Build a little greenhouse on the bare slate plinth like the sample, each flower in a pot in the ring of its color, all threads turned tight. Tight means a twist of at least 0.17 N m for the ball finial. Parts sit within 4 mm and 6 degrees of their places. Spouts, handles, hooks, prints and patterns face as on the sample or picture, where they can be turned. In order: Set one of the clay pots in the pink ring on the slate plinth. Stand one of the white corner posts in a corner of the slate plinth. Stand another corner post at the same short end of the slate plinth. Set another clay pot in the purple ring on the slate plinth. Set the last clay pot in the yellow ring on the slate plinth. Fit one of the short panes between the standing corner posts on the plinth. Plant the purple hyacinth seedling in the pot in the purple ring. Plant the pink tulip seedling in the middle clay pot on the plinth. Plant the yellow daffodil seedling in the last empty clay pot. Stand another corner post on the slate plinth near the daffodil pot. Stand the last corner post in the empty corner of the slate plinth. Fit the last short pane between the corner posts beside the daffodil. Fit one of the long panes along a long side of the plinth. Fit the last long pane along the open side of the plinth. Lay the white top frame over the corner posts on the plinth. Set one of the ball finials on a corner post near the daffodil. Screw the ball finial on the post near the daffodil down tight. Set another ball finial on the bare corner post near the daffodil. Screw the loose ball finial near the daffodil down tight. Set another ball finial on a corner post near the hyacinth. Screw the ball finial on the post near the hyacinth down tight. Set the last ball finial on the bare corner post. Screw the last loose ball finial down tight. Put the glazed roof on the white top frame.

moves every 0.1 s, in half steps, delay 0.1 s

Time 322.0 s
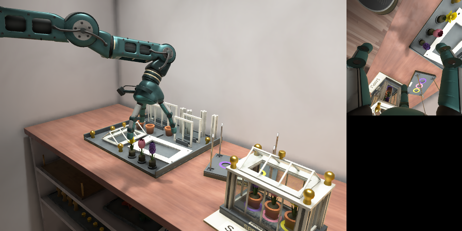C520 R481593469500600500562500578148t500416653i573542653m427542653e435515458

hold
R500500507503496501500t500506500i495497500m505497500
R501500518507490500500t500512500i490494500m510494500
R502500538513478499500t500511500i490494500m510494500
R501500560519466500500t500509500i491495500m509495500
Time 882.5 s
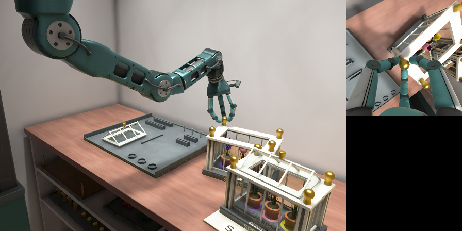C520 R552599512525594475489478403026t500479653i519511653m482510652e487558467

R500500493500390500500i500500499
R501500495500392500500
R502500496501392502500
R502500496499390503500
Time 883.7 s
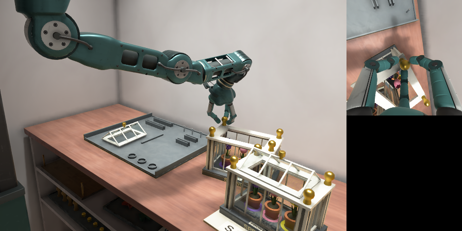C520 R552599511520593529598478502029t500477653i520511652m481511652e501540461

R500500500500504500500t500506499i496498500m504498500
R500500500500506500500t500506500m504498500
R498500501500510500500t500505500i496498500m504497500
R498500501500514500500t500499500i501500500m505497500
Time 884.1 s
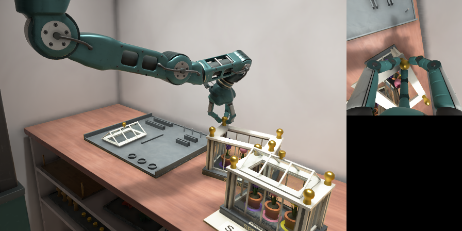C520 R552599511521594529598478500022t500482653i518510653m483510653e500541461

R498502501500528500500t500503498i496498498m504498498
R499502503500542500500t500507496i491495495m508495495
R498502504500552500500i491495496
R498500504500562500500
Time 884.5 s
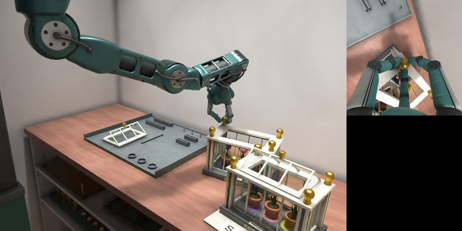C520 R552599511526594524596478481020t500482652i517510652m485509653e498549460

R499500505500580500500t500506498
R499500505500598500500
R500500507500606500500i493496497
R500500507500608500500
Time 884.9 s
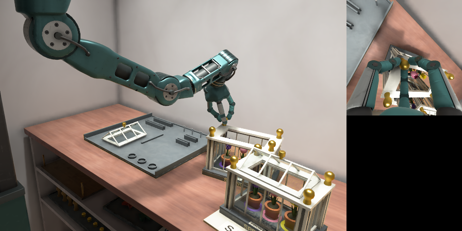C520 R552599512535594506571478433019t500482652i516509652m485509652e492558461

R501500506502608499500
R503500505502608499500
R503500505500606500500
R505500504500604500500
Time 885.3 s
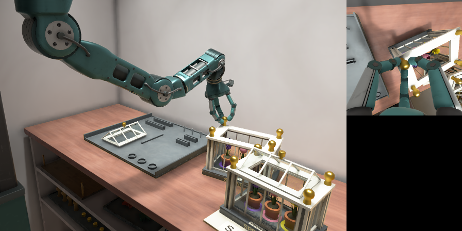C520 R552599512529594480504478403019t500483652i517510652m485509652e487559466

R505500504500588500500
R504500502501568497500
R503500501501540497500t500507497i492495496m508495496
Ri492495496
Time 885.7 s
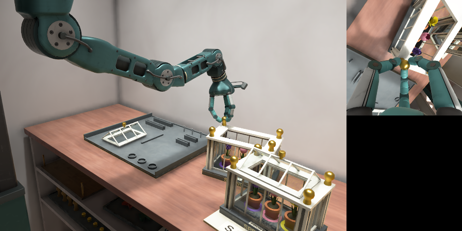C520 R552599512511594466445478420019t500483652i517510652m485509652e488548473

Ri492494496
hold
Rt500505498i493496497m507496497
R500500500500494500500t500502499i498498499m502499499
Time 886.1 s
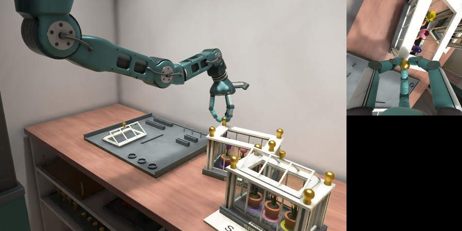C520 R552599512509594466439478424019t500483652i517510652m485509652e488547473

R500500500500486500500t500499500i501500500m499500500
R500500500500474500500t500499500i501501500m499501500
R499500498500462500500t500498500i502501500m498501500
R498500497498450501500t500497500i502501500
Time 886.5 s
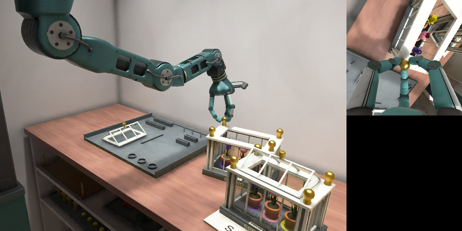C520 R552599512513594467447479418022t500482652i518510652m483510653e488550472

R496502498499438503500m498501500
R497502495501418502500i500500499
R498500492500402500500t500499500i499500500
R498500492500392500500t500499500
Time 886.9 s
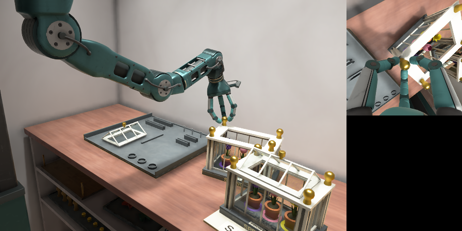C520 R552599512525594476489478403027t500479652i519511652m481511653e487558467

R499500494500390500500i500500501
R501500495500390500500
R502500496498392501500
R502500496498392501500
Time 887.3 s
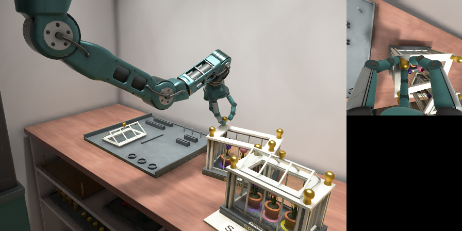C520 R552599511536593501560478424028t500478652i519511653m481511653e490560461

R502500496501394502500
R503500498501410502500
R503498498500430500500
R500498500500458500500
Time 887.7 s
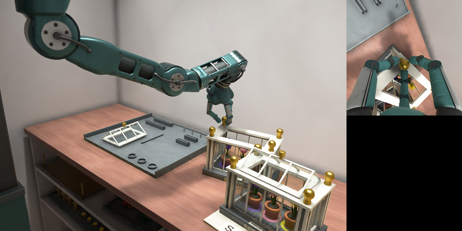C520 R552599511525594525596478484028t500478652i519511653m481511653e498547460

hold
hold
hold
hold
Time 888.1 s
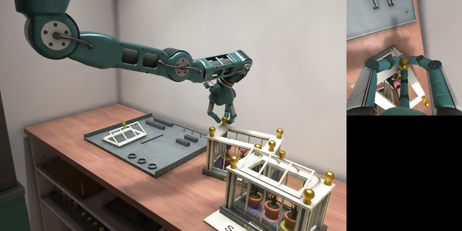C520 R552599511520594529598478502028t500478652i519511653m481511653e501539461

hold
R500502500
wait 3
R500500500500502500500t500505500i495497500m505497500
R500500500500506500500
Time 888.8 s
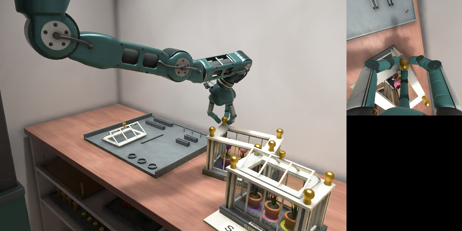C520 R552599511520594529598478502028t500478652i519511653m481511653e501539461

R500500500500510500500t500505500i495497500m505497500
R500500500500514500500t500501500i498499499m502499499
R498500501500528500500t500504498i494496497m506497497
R499500503500542500500t500508496i489494494m510494494
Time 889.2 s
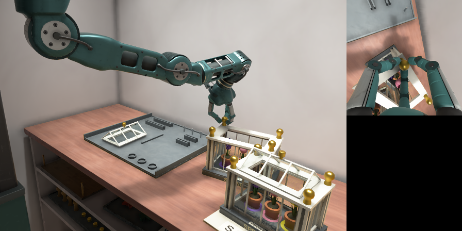C520 R552599511522594528597478495021t500481653i516509654m484509653e500542461

R499500503500552500500t500509495i487493493m512493493
R499500503500562500500t500509496m511494494
R498500504500580500500
R498498504500598500500i489493494
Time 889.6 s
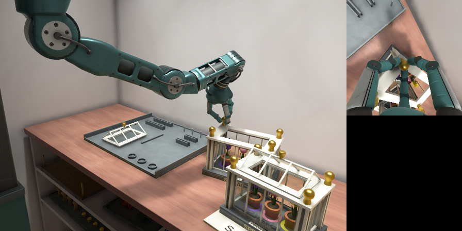C520 R552600512530594517590478461019t500482652i515509652m485509652e496553460

R500498504500606500500t500506498i492495496m507496497
R500498504500608500500
R500498504502608499500
R502500503501608497500i492495496
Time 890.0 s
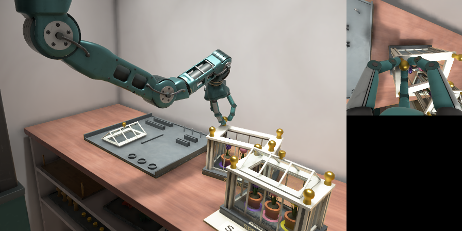C520 R552599512534594492541478411019t500482652i515509653m485509653e489560463

R504500502499608498500
R504500502500604500500
R504500502502590499500
R503498501502568499500
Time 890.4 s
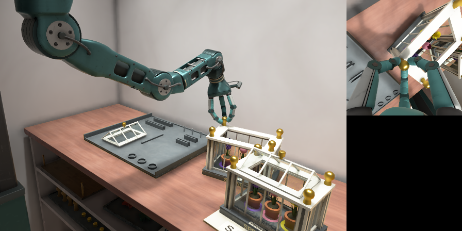C520 R552599512519594470467477408019t500482652i515509653m485509653e487554470

R503498501501540497500
hold
Rt500506497i492495496m508494496
Rt500507496i491494495m509494495
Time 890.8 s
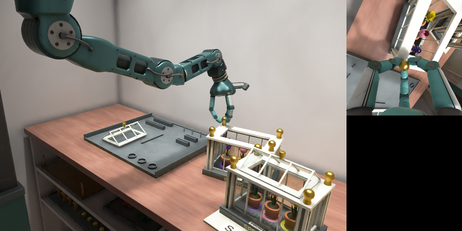C520 R552599512509594466439478424019t500482652i515509653m484509653e488548473

R500500500500498500500t500506497i493495496m508495496
R500498500500494500500t500502500i497498499m503498499
R500498500500486500500t500499500i501500500m499500500
R499500498500474500500t500499500i501501500m499501500
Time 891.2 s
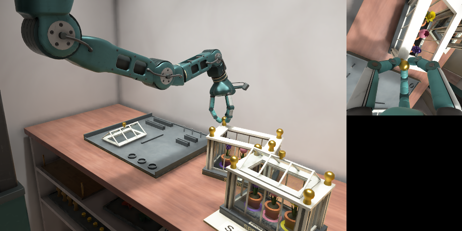C520 R552599512510594466440479423020t500482652i516509653m484509653e488548473

R499500498500462500500t500498500i502501500m498501500
R498500497499448503500t500497500i502501500m498501500
R496500498499436503500t500497500i502501500m498501500
R495500496500418500500i502501500
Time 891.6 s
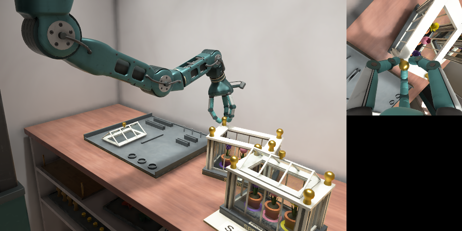C520 R552599512518594470463478410025t500479653i518510653m482511653e487554470

R497500495500402500500
R497500495500394500500
R500500496500392500500
R501502495498390501500m500500499
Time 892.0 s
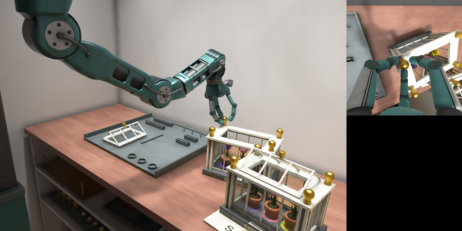C520 R552599512533593488526478406028t500477653i519511653m481511653e488561463

R501500495498390501500
R502500496499392503500
R504498495501394502500
R503498498500410500500
